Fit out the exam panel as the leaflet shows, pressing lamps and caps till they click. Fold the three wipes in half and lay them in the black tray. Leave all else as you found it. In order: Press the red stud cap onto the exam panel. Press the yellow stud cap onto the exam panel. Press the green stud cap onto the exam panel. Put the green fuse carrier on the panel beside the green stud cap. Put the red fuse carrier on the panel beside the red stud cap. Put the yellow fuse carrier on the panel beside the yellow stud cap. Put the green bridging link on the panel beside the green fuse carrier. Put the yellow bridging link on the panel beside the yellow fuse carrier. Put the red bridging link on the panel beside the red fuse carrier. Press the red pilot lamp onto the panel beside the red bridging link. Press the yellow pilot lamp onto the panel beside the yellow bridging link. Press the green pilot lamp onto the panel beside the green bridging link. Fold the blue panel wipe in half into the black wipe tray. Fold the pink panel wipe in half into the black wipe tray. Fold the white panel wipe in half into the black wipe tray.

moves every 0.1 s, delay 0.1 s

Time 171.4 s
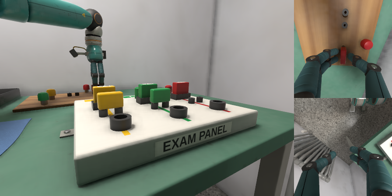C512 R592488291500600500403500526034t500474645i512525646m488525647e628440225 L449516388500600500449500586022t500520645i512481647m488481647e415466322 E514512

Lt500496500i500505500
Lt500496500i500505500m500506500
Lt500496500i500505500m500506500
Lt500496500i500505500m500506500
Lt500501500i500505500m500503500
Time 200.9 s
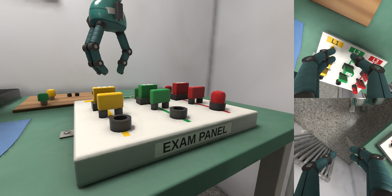C512 R592488291500600500403500526034t500474645i512525646m488525647e628440225 L474500339500600500566500575036t500527645i512474647m488473647e406458317 E514512

L460501516
L459501516500501501500
L459501517
L459501517500501500500
L459501517
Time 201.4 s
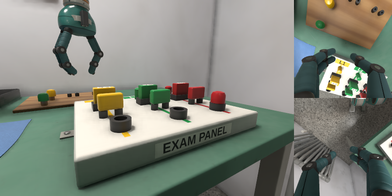C512 R595491289500600500403500525034t500474645i512525646m488525647e633442223 L452503346500600500566500575036t500527645i512474647m488473647e393460303 E514512

L459500516500501500500
L460501516
L462502515500501501500
L465503514
L472507512
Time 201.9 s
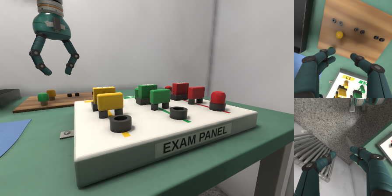C512 R595490289500600500403500525034t500474645i512525646m488525647e633442223 L433503354500600499568501574036t500527645i512474647m488473647e388459297 E514512

L479511509501501500500
L486512505
L492510503
L497506502
L499503501
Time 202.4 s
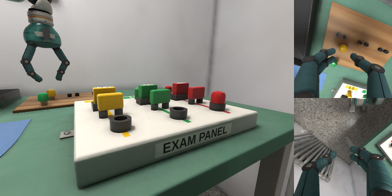C512 R595490289500600500403500525034t500474645i512525646m488525647e633442223 L424509358500600500568500573036t500527645i512474647m488473647e385460295 E514512

hold
hold
hold
L500503500
L500508500
L500513500
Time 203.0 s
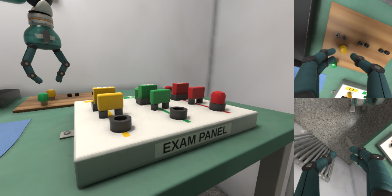C512 R595490289500600500403500525034t500474645i512525646m488525647e632442223 L424511358500600500568500573036t500527645i512474647m488473647e385461295 E514512

L501516500
L501517500e500501500
L501516501500499500500
L500512501
L500510500
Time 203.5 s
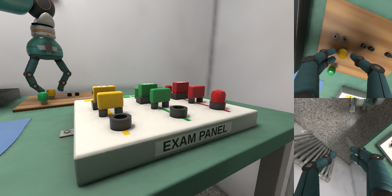C512 R592488291500600500403500526034t500474645i512525646m488525647e628440225 L421516362500600500568500573036t500527645i512474647m488473647e381459299 E514512

hold
hold
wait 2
Lt500497500i500504500m500505500
Lt500496500i500505500
Lt500496500m500506500
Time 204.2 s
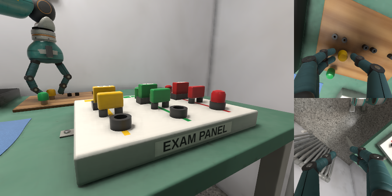C512 R592488291500600500403500526034t500474645i512525646m488525647e628440225 L421518362500600500568500573033t500526645i512475647m488475647e381460299 E514512

Lt500496500i500505500m500506500
Lt500496500i500505500m500506500
Lt500496500i500505500m500506500
Lt500496500i500505500m500506500
Lt500496500i500505500m500506500
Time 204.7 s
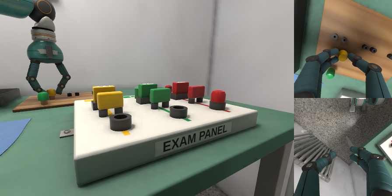C512 R592488291500600500403500526034t500474645i512525646m488525647e628440225 L421518362500600500568500573021t500520645i512482647m488483647e381460299 E514512

Lt500501500i500505500m500501499
Lt500498499i500501499m500503498
Lt500493497i500504498m500506497
Lt500489496i500505497m500508497
Lt500491497i500504498m500506498
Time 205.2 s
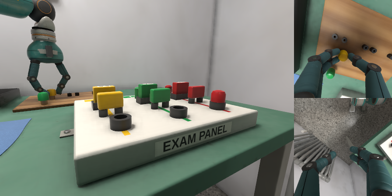C512 R592488291500600500403500526034t500474645i512525646m488525647e628440225 L421518362500600500568500573017t500519645i512485646m488485646e381460299 E514512

Lt500493498
hold
Li500505499
hold
hold
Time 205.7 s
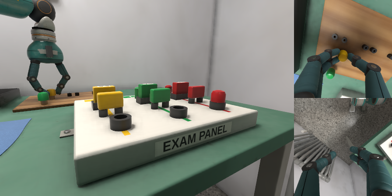C512 R592488291500600500403500526034t500474645i512525646m488525647e628440225 L421518362500600500568500573017t500519645i512485646m488485646e381460299 E514512

hold
L500498500
L500494500
L500489500
L500484500
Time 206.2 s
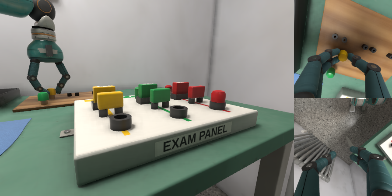C512 R592488291500600500403500526034t500474645i512525646m488525647e628440225 L421516362500600500568500573017t500519645i512485646m488485646e381459299 E514512

L500479500
L501472500
L503468498
L510472490
L519479481
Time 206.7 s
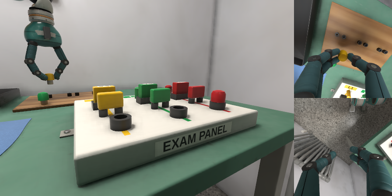C512 R592488291500600500403500526034t500474645i512525646m488525647e628440225 L423502361500600500568500573017t500519645i512485646m488485646e382456299 E514512

L525488475
L527495473
L528498473
L529499472499500499500
L529499472e502495501
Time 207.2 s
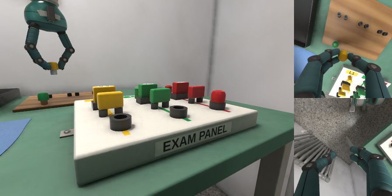C512 R592488291500600500403500526034t500474645i512525646m488525647e628440225 L436497347500600500568500573017t500519645i512485646m488485646e382455298 E514512

L528499472
L528499472t500492497i500506498
L529499472t500493498i500505498m500505499
L529499473
L528500472500501500500
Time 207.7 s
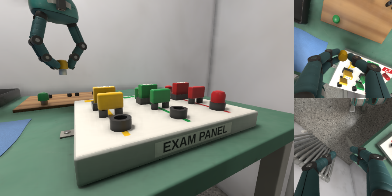C512 R592488291500600500403500526034t500474645i512525646m488525647e628440225 L450497333500600500568500573017t500519645i512485646m488485646e384454301 E514512

L528500472m500506498
L529500472
L529501472
L528501472e522498516
L528501473e524496516
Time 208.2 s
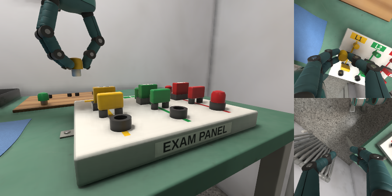C512 R592488291500600500403500526034t500474645i512525646m488525647e628440225 L468497315500600500569500573017t500519645i512485646m488485647e396454310 E514512

L528501473
L528501472
L528502473
L526505475
L523509478
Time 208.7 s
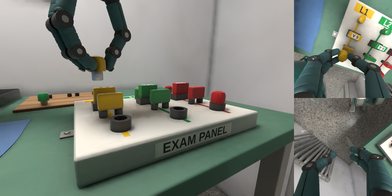C512 R592489291500600500403500526034t500474645i512525646m488525647e628440225 L483498300500600500569500573017t500519645i512485646m488485647e413453319 E514512

L516514484
L509518491
L505516495
L502512497
L501506499
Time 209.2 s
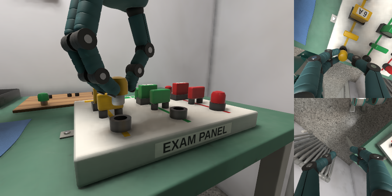C512 R592488291500600500403500526034t500474645i512525646m488525647e628440225 L489506294500600500569500573017t500519645i512485646m488485647e421457322 E514512

L501503500
hold
L500500500
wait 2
L500500500
hold
L500502500499500500500e498497499
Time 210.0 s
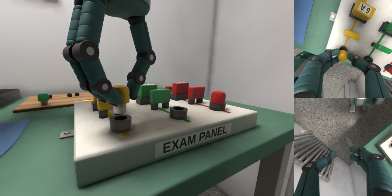C512 R592488291500600500403500526034t500474645i512525646m488525647e628440225 L489507294500600500569500573017t500519645i512485646m488485647e421457323 E514512

L500504500498500500500e498499499
L500504500e500502500
L500504500499500500500
L500505500
L500506500
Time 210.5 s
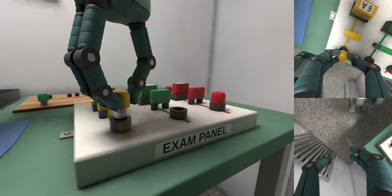C511 R595487288500600500403500525034t500474645i512525646m488525647e633438223 L493508289500600498568502573017t500519645i512485646m488485647e423456318 E514512

L500505500
L500505500
L500506500
L500505500
L500504500
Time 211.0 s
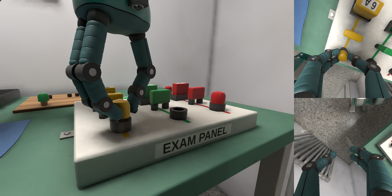C512 R595491289500600500403500525034t500474645i512525646m488525647e632442223 L493514290500600498568502573017t500519645i512485646m488485647e423461319 E514512

L500504500t500492497
L500500500t500491497i500506498m500507498
Lt500490497i500507498
hold
Lm500508498
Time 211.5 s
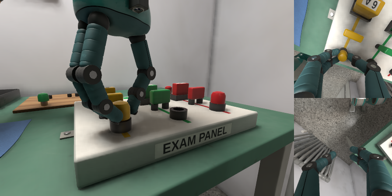C512 R595491289500600500403500525034t500474645i512525646m488525647e632442223 L493514290500600497568502573016t500518645i512485646m488485647e423462319 E514512

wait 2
Lt500489496i500509497m500509497
L500503500t500480491i500516494m500516493
L500506500t500471484i500523489m500524488
L500507500m500524489
L500507500
L499508500
L499509500
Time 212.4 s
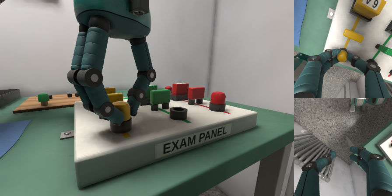C512 R595491289500600500403500525034t500474645i512525646m488525647e633442223 L493515290500600498568501573014t500517644i512485645m488486646e423462319 E514512

hold
L500509499
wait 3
L499509499
L499510499
hold
hold
L500507499
L500505499
L500503499
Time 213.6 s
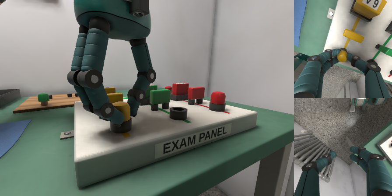C512 R595491289500600500403500525034t500474645i512525646m488525647e633442224 L493515291500600498568502573014t500517644i512486645m488486646e423462319 E514512

L500501499
L500500499
L500499499
hold
L500499499
Li500522490m500524488
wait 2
Lt500485494i500512496m500513495
Lt500499500i500501500m500500501
Lt500501500i500499500m500499500
Lt500502500i500497500m500497500
L500500500t500503499i500496499m500496499
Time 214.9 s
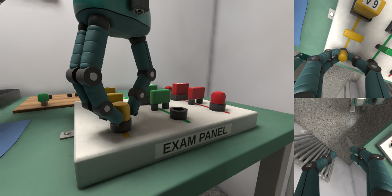C511 R595487288500600500403500525034t500474645i512525646m488525647e633438223 L493511289500600497568502573019t500520645i512484646m488484647e423458318 E514512

Lt500507500i500491500m500489500
Lt500509501m500490500
Lt500505501m500493500
Li500497501
hold
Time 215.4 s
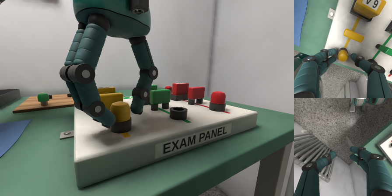C512 R595491289500600500403500525034t500474645i512525646m488525647e632442223 L493515290500600497568502573036t500527645i512474647m488474647e423462319 E514512

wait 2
L500498500
L500496500
L500490500501500500500
L499483501
L493477505502500500500
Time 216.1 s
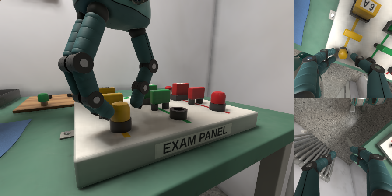C511 R595487288500600500403500525034t500474645i512525646m488525647e633438223 L493506290500600498568501573036t500527645i512474647m488474647e423456317 E514512

L486476511
L477483518
L469492524
L466497527
L466498527
